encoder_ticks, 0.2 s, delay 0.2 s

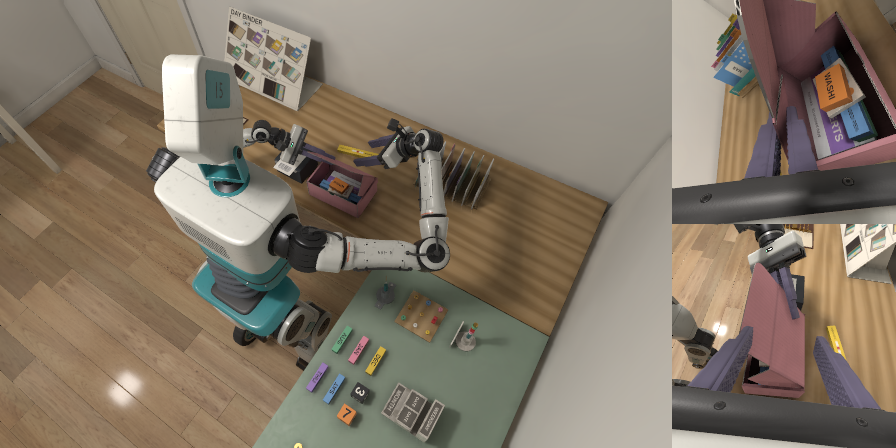R joints 63 54 -46 98 -64 81 -50, 468 -142 288, -1 76 -65, 100 1 0, 75. L joints 25 37 -39 113 -116 49 -66, 487 18 134, 40 -76 -51, -79 0 -62, 8. Torso joints 375. Base. Camera -302 -634 1382, 40 33 -86, 56 -83 -6
2767,2662,1519,3157,1319,2971,1475,75,2335,2466,1607,3336,729,2609,1296,8,375,0,0,2048

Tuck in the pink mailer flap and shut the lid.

2747,2597,1475,3229,1236,2879,1561,75,2335,2465,1607,3334,730,2608,1296,0,375,0,0,2048
